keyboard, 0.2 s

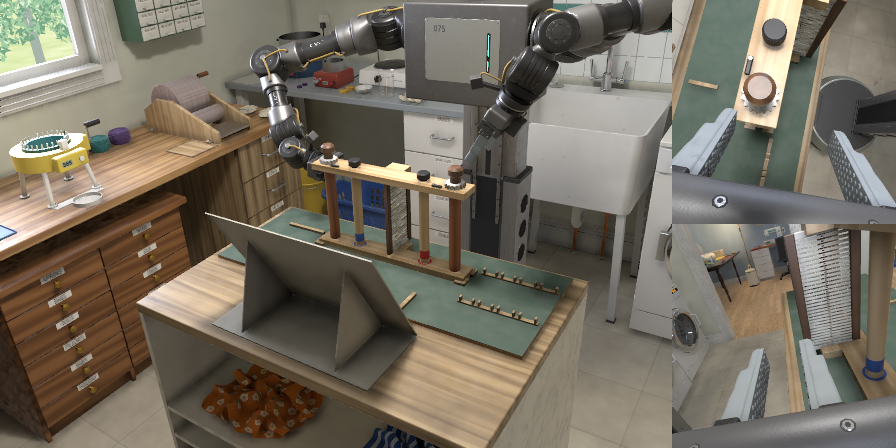R -4 667 1578, 80 16 -58, -59 -1 -81, 28. L 273 501 1273, -41 87 29, 58 0 81, 80. Base. Camera 826, -4 46 89, 100 8 0

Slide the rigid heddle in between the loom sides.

esc
